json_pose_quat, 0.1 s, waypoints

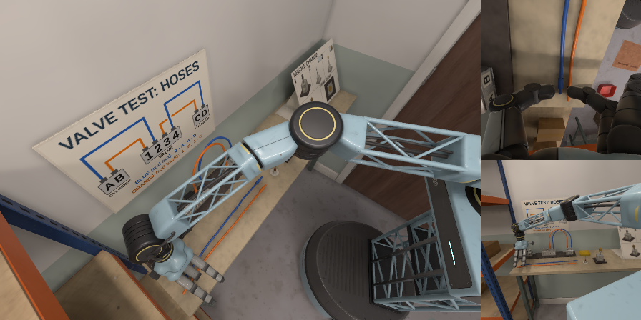R 823 343 49, -17 3 -98, -96 24 17, 19, tips 0 -22 157, 30 123 159, 0 20 160, -30 125 157. Camera 624 401 831, 16 -55 -82, -96 -30 1
{"arm": {"position": [0.823, 0.343, 0.049], "rotation": [0.060, 0.613, -0.785, -0.064], "gripper": 0.019, "thumb": [0.000, -0.022, 0.157], "index": [0.030, 0.123, 0.159], "middle": [0.000, 0.020, 0.160], "ring": [-0.030, 0.125, 0.157]}}

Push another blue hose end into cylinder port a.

{"arm": {"position": [0.822, 0.344, 0.040], "rotation": [0.056, 0.614, -0.784, -0.066], "index": [0.030, 0.125, 0.156], "middle": [0.000, 0.021, 0.160], "ring": [-0.030, 0.124, 0.157]}}
